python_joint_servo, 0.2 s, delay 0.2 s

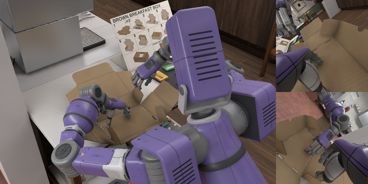R joints 100 47 -49 108 88 -77 -39, 532 -111 994, 35 -2 -94, 5 100 0, 23, tips 15 28 124, 21 66 125, 4 66 125, -12 67 122. L joints 99 35 -66 92 96 -71 -42, 518 39 876, 1 -2 -100, 1 100 -2, 88, tips 15 6 124, 21 -98 126, 4 -98 125, -13 -98 122. Torso joints 353. Base. Camera -320 569 1783, 63 -48 -60, -62 -79 -2
right.servo_j([1.750, 0.813, -0.852, 1.885, 1.540, -1.340, -0.680])
right.gripper.move(0.023)
right.move_thumb(0.015, 0.028, 0.124)
right.move_index(0.021, 0.066, 0.125)
right.move_middle(0.004, 0.066, 0.125)
right.move_ring(-0.012, 0.067, 0.122)
left.servo_j([1.733, 0.616, -1.149, 1.603, 1.680, -1.241, -0.725])
left.gripper.move(0.088)
left.move_thumb(0.015, 0.006, 0.124)
left.move_index(0.021, -0.098, 0.126)
left.move_middle(0.004, -0.098, 0.125)
left.move_ring(-0.013, -0.098, 0.122)
torso.move(0.353)
base.move(0.000, 0.000, 0.000)

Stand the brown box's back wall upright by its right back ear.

right.servo_j([1.833, 0.667, -0.886, 1.516, 1.682, -1.523, -0.705])
right.gripper.move(0.021)
right.move_thumb(0.015, 0.030, 0.124)
right.move_index(0.021, 0.064, 0.125)
right.move_middle(0.004, 0.064, 0.125)
right.move_ring(-0.012, 0.065, 0.122)
left.servo_j([1.718, 0.618, -1.150, 1.596, 1.683, -1.234, -0.739])
left.gripper.move(0.086)
left.move_thumb(0.016, 0.003, 0.125)
left.move_index(0.021, -0.097, 0.125)
left.move_middle(0.004, -0.099, 0.126)
left.move_ring(-0.013, -0.099, 0.122)
